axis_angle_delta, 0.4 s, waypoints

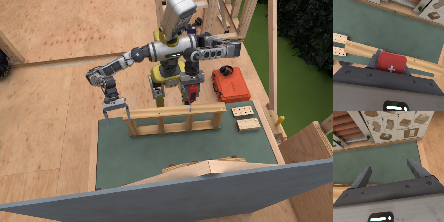R 481 -399 342, 72 0 -69, 0 -100 0, 100. L 472 -1 424, 42 -5 -91, -11 -99 1, 42. Base. Camera 1069 -250 1317, -51 9 -85, 24 97 -4

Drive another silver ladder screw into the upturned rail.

right position: 0.2 0.0 -0.1; rotation: 0.17 0.81 0.56 0.2
left position: 0.4 -0.1 -2.1; rotation: 0.55 0.60 -0.58 1.5; gripper: 2.0
base: 0.0 0.0 0.0
